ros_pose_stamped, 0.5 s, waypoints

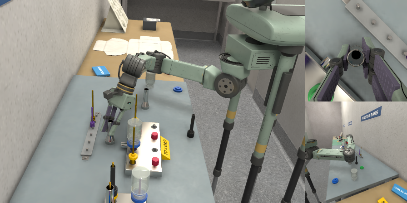R 746 116 61, 37 22 -90, 52 -86 0, 20. Base. Camera 883 1099 715, -25 -85 -47, -97 24 7
pose: {position: {x: 0.7458, y: 0.1156, z: 0.0606}, orientation: {x: -0.939, y: -0.261, z: -0.214, w: 0.060}}
gripper: {position: 0.0197}
base: {forward: 0.0000, left: 0.0000, turn_left: 0.000}

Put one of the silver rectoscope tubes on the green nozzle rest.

pose: {position: {x: 0.7233, y: 0.1174, z: 0.2306}, orientation: {x: -0.974, y: -0.049, z: -0.223, w: 0.011}}
gripper: {position: 0.0159}
